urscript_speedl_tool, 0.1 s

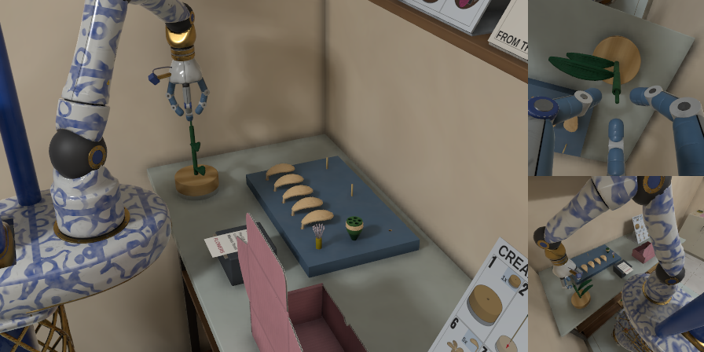R -227 722 1646, 0 100 -1, -11 1 99, 36, tips 0 -26 146, 22 13 146, -22 13 146. Base. Camera 958, -2 49 87, 100 4 0

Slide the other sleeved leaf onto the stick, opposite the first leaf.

speedl(in_tool([0.000, 0.004, 0.067, 0.00, 0.00, 0.00]), a=5)
rq_move(192)
set_thumb([0.000, 0.000, 0.000])
set_index([0.000, 0.000, 0.000])
set_middle([0.000, 0.000, 0.000])
set_base([0.000, 0.000, 0.00])
